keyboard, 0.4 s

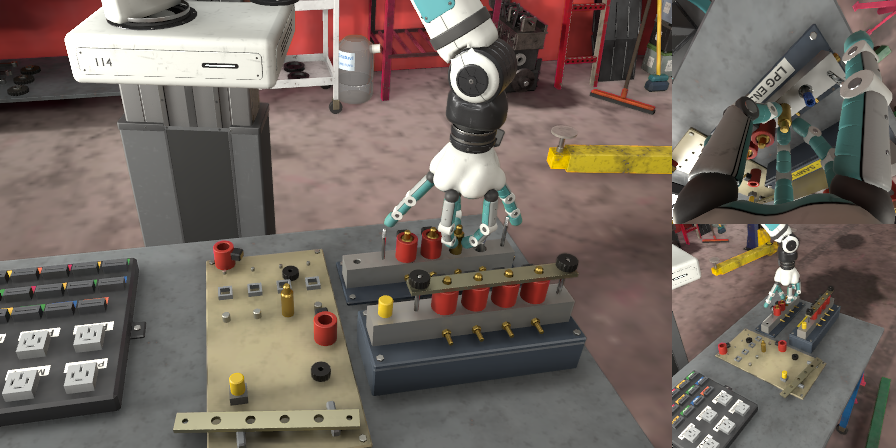R 184 540 739, 0 100 0, 4 0 -100, 20, tips 0 -18 147, 95 -31 143, 11 16 146, -11 14 147, -97 -31 142. Camera 1477, 0 58 82, 100 -1 0

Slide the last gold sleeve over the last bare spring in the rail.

> r4 s1 z4 index 13 -4 -9 middle 0 -1 0 little -12 -4 -10
